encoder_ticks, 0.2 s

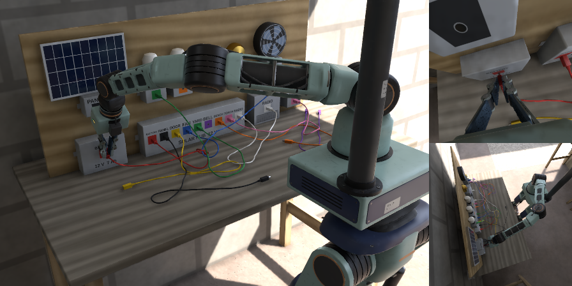R joints -65 77 -61 63 57 44 15, 661 397 81, 47 0 -88, -2 -100 -1, 11. Torso joints 406. Base. Camera -566 803 684, 75 -50 -43, -56 -83 -3
1305,2924,1356,2765,2694,2548,2223,11,406,0,0,2048

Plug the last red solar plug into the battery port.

1332,2939,1354,2724,2691,2547,2233,0,406,0,0,2048
